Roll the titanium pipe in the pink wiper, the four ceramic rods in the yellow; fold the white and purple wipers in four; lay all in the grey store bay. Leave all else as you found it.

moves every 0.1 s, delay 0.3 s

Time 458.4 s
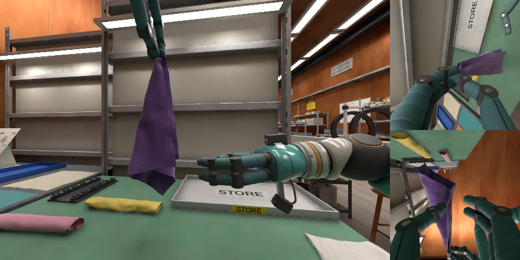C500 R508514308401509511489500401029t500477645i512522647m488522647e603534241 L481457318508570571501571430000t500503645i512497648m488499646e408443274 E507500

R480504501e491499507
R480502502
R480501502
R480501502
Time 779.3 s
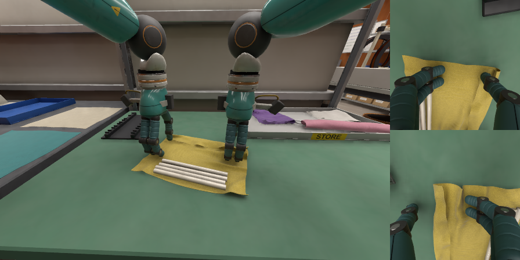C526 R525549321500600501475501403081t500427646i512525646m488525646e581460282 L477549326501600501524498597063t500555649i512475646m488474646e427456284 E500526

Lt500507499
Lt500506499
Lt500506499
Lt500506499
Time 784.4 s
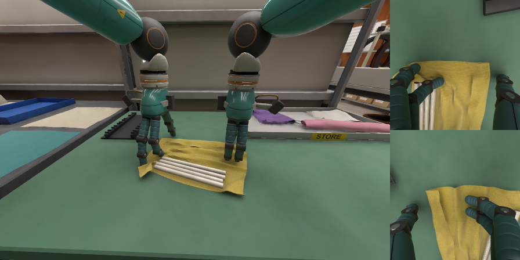C526 R525549321500600501475501403081t500427646i512525646m488525646e581460282 L477549326500600498525502597111t500581644i512432648m488474646e429458284 E500526

Lt500498501i500499500
R500500501 L499501500t500501500
R500497501 L499497500t500497502
R500493501 L499494501t500495503
R500490500 L500492501t500499501
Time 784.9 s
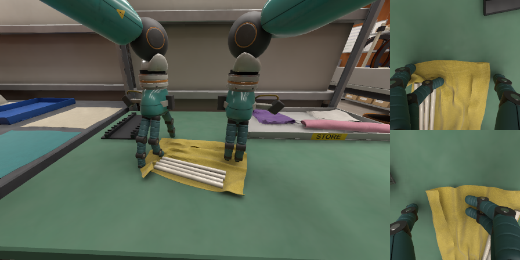C526 R525549321500600501475501403081t500427646i512525646m488525646e581460282 L477549326500600498525502597109t500576645i512426646m488474646e428458284 E500526

R500491499 L500492500t500501499
R500492500 L500492499
R500494500 L500494499
R500497500
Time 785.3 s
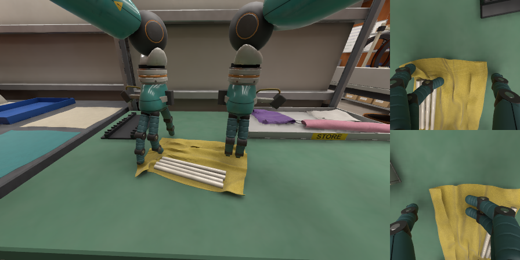C526 R525545321500600501475501403082t500427646i512525646m488525646e582458282 L477546326500600498525502597107t500573647i512426646m488474646e428456284 E500526

hold
hold
hold
hold
hold
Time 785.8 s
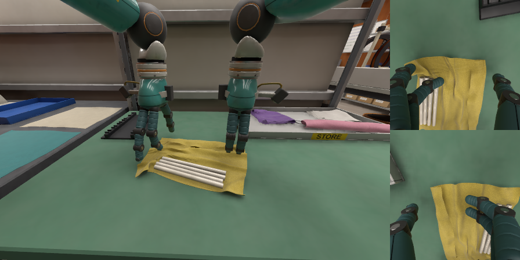C526 R525543321500600501475501403082t500427646i512525646m488525646e582457281 L477544326500600498525502597108t500575646i512426646m488474646e427454283 E500526

hold
R496499497t500520501i500520500m500520501 L498500498t500491500i500509500m500503500
R491496494501501499500t500524500 L494497496t500488500i500512500
R485493490502502499500m500517500 L490494494500500499500t500486500i500511500
R481493488503502499500t500511498 L489493491t500486499i500511499
R480495487503502499500t500505499e487490502 L488493490500500499500t500486500i500511500
R480497487503502499500e485491502 L487493491500500498500t500487500i500512500
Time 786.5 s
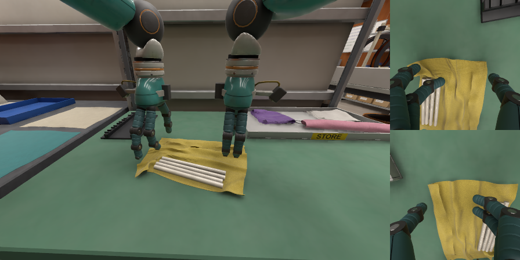C526 R522542319501600502474502403078t500446647i512541647m488541647e581456282 L475543325500600498525502597092t500565646i512436647m488476646e426454283 E500526

R479499487502502500500e485495502 L487494491t500488500i500512500
R478500488501502500500 L488492491500501499500t500489500i500512500
R479502488501503499500 L488493490500501499500t500490500i500512500
R480503488501503499500 L488493491500500498500t500489500i500512500
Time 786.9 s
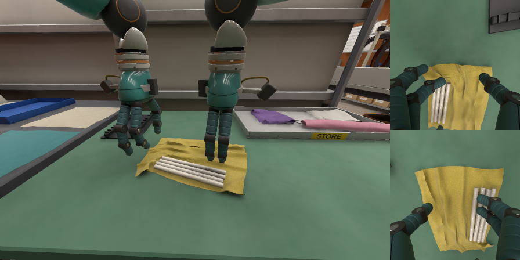C526 R513539314503600507471507405075t500453645i512545646m488545647e576452282 L470540321503600498525501597069t500549646i512449647m488476646e419450280 E500526

R479504489501502500500 L488493491t500488500i500512500
R480506490501502500500 L488493491499500499500t500488500i500512500
R484506492501502500500 L490495493t500494500i500512500
R489504494501501500500 L494496495500501499500t500494500i500505500
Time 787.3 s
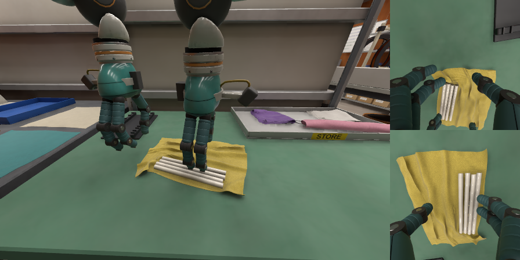C526 R503541308504600508467509406075t500453645i512545646m488546647e566452284 L465536316505600499526500597046t500534646i512465647m488476646e410446276 E500526

R495502497 L497498498i500505500
Lt500494498i500503499m500503499
Lt500499500i500503500m500501501
hold
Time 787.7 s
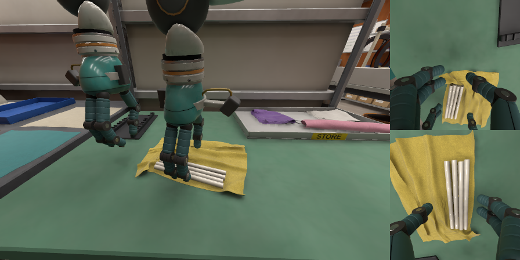C526 R498542306504599510466511407075t500453645i512545646m488546647e562453284 L462535314506600499526500596034t500526646i512474647m488476646e406445274 E500526

Lm500499501
R500502501500501500500
R500503502
R501505503
R501506503
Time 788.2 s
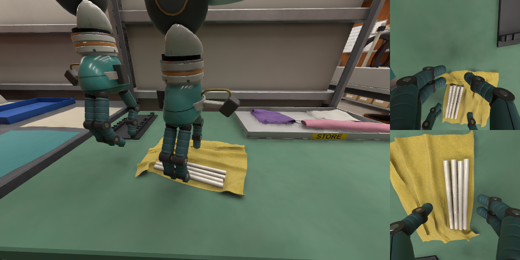C526 R498543305504599510466511407075t500453645i512545646m488546647e562453284 L462535314506600499526500596030t500524646i512477647m488477647e406445273 E500526

R501507503
R501507503500500501500e499501500
R501506502
R501503502
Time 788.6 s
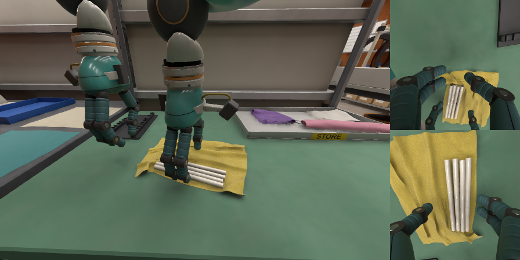C526 R498545307504599510465510407075t500453645i512545646m488546647e562455284 L462535314506600499526500596031t500525646i512477647m488477647e406445274 E500526

hold
hold
hold
R501500501
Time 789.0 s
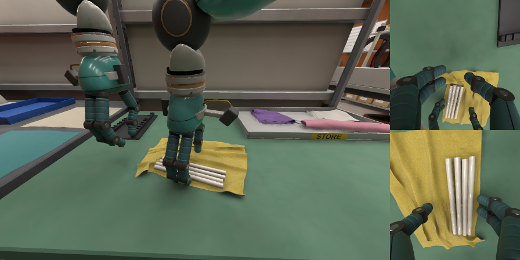C526 R499547308503599510465510407075t500453645i512545646m488546647e561456284 L462535314506600499526500596031t500525646i512477647m488477647e406445273 E500526

R502500503
R502500505
R502500505
R502500505
R502500506
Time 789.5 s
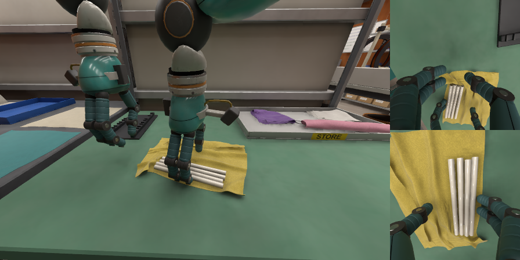C526 R499547309503599510465510407075t500453645i512545646m488546647e562456284 L462535314506600499526500596031t500525646i512477647m488477647e406445274 E500526

R502500506
R502500505
R501500504
hold
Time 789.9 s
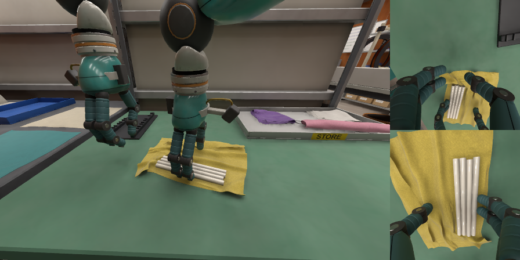C526 R500547311503599510465510407076t500453645i512545646m488546647e562456285 L462535314506600499526500596031t500525646i512477647m488477647e406445274 E500526

hold
hold
hold
R501501501
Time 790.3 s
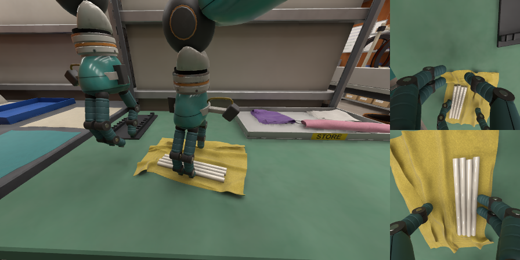C526 R501547312503599510465510407076t500453645i512545646m488546647e563457285 L462535314506600499526500596031t500525646i512477647m488477647e406445273 E500526

R501502503498500501500
R502502504496501501500
R502502504496500501500
R502502504497500501500
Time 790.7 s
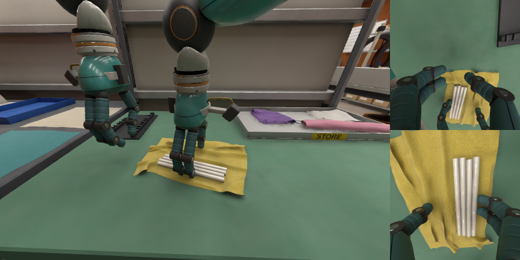C526 R501547313503600509465510407076t500453645i512545646m488546647e563457285 L462535314506600499526500596031t500525646i512477647m488477647e406445273 E500526

R502501504497500501500
R501501503497500501500
R501502503498500501500
R501501504498500501500
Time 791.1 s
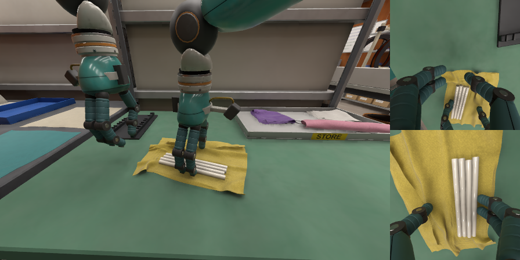C526 R501548314501600504464504407076t500453645i512545646m488546647e564459285 L462535314506600499526500596031t500525646i512477647m488477647e406445273 E500526

R502501505
R502500506
R502500506
R502500505
